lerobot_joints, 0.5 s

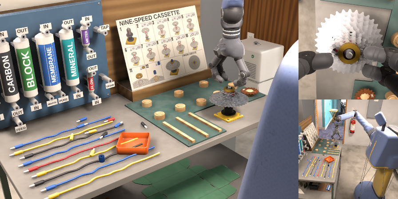R joints 142 68 -137 122 -84 16 146, 580 -496 960, 0 0 -100, 99 -16 0, 43, tips 0 -33 159, 15 31 161, -15 32 160. Torso joints 582. Camera -172 675 1521, 65 -64 -41, -72 -69 -5
{"j1.pos": 142.4, "j2.pos": 68.2, "j3.pos": -137.0, "j4.pos": 121.8, "j5.pos": -83.7, "j6.pos": 15.8, "j7.pos": 146.2, "grip.pos": 28, "thumb_x.pos": 0.0, "thumb_y.pos": -33.4, "thumb_z.pos": 158.8, "index_x.pos": 15.2, "index_y.pos": 31.4, "index_z.pos": 160.6, "middle_x.pos": -15.2, "middle_y.pos": 32.3, "middle_z.pos": 160.5, "t1.pos": 581.8}

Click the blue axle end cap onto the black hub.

{"j1.pos": 142.5, "j2.pos": 67.7, "j3.pos": -136.4, "j4.pos": 121.8, "j5.pos": -84.1, "j6.pos": 16.6, "j7.pos": 146.6, "grip.pos": 21, "thumb_x.pos": 0.0, "thumb_y.pos": -27.1, "thumb_z.pos": 158.6, "index_x.pos": 15.2, "index_y.pos": 26.1, "index_z.pos": 160.6, "middle_x.pos": -15.2, "middle_y.pos": 27.7, "middle_z.pos": 160.5, "t1.pos": 581.8}
